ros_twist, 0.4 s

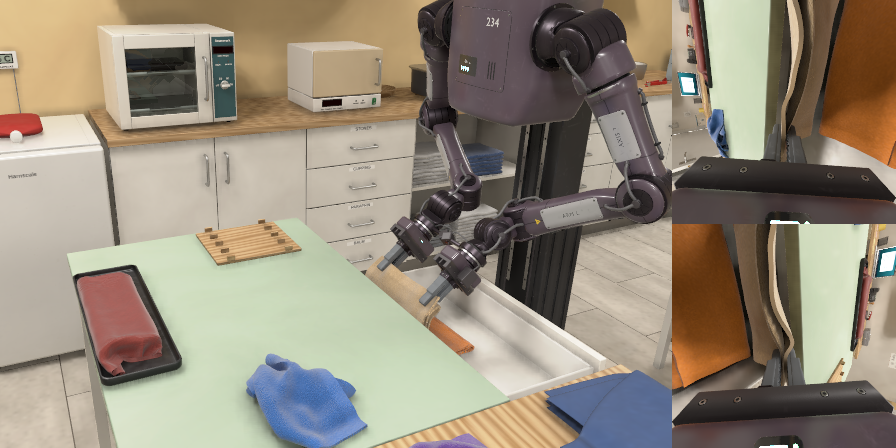R 282 -90 805, 77 -1 -64, 64 0 77, 8. L 284 93 804, 77 0 -64, -64 0 -77, 7. Base. Camera 1031 1100 1482, -43 -82 -38, -89 45 2

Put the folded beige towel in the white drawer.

right_twist: {linear: {x: -0.038, y: 0.000, z: -0.049}, angular: {x: 0.01, y: 0.15, z: 0.00}}
right_gripper: {position: 0.007}
left_twist: {linear: {x: -0.040, y: 0.000, z: -0.049}, angular: {x: 0.01, y: 0.14, z: 0.00}}
left_gripper: {position: 0.005}
cmd_vel: {linear: {x: 0.000, y: 0.000}, angular: {z: 0.000}}
